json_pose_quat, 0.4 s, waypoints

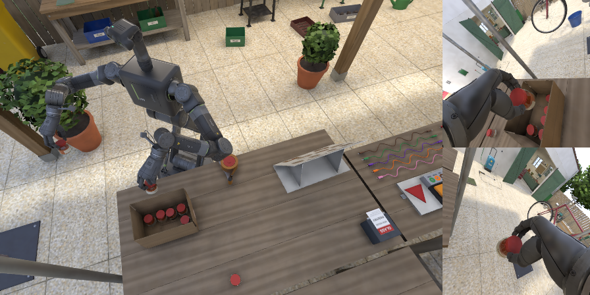R 463 -275 366, 24 4 -97, 96 13 25, 39, tips 15 18 124, 24 72 125, 6 72 125, -11 43 56, -22 42 51. L 461 265 367, 25 -3 -97, -96 14 -25, 38, tips 15 -19 124, 24 -72 125, 6 -73 125, -10 -43 56, -22 -42 51. Base. Camera 687 766 1281, -47 -26 -84, -41 91 -5
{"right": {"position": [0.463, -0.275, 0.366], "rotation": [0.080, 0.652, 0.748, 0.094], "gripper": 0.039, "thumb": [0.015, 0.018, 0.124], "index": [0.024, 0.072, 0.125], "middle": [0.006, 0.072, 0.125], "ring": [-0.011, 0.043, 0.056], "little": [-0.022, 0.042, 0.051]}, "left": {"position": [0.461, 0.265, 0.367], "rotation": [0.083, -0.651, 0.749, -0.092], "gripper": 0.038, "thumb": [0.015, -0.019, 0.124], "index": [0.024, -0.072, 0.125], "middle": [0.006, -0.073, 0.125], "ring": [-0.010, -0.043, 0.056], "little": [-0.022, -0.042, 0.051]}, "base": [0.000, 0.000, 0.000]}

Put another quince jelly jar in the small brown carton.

{"right": {"position": [0.469, -0.270, 0.365], "rotation": [0.080, 0.652, 0.748, 0.092], "gripper": 0.024, "thumb": [0.017, 0.039, 0.120], "index": [0.022, 0.062, 0.123], "middle": [0.007, 0.063, 0.122]}, "left": {"position": [0.467, 0.270, 0.364], "rotation": [0.081, -0.651, 0.749, -0.093], "gripper": 0.024, "thumb": [0.015, -0.039, 0.119], "index": [0.023, -0.062, 0.123], "middle": [0.006, -0.064, 0.123]}, "base": [0.064, 0.058, -0.002]}
